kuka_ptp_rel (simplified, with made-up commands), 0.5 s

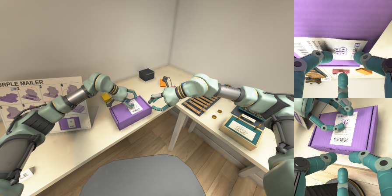R joints 82 55 -79 121 -107 53 -39, 493 -91 146, 32 70 -64, 16 -70 -69, 24, tips 0 -20 146, 18 9 146, -18 10 147. L joints 73 30 -65 95 -127 82 95, 590 29 91, 29 -53 -79, 58 76 -30, 40, tips 0 28 147, 24 -13 147, -24 -14 147. Torso joints 270. Base. Head -7 40. Camera 109 -11 514, 76 -9 -65, -12 -99 0

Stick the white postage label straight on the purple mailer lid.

R: PTP_REL {A1 2.09, A2 6.58, A3 1.26, A4 -9.95, A5 16.41, A6 4.78, A7 -22.74}
R: GRIP(24.1)
L: PTP_REL {A1 9.77, A2 -5.43, A3 -6.87, A4 -5.40, A5 -2.36, A6 13.91, A7 7.02}
L: GRIP(39.3)
L: SET_thumb({thumb_x 0.0, thumb_y -10.7, thumb_z -2.4})
SET_torso({t1 -1.5})
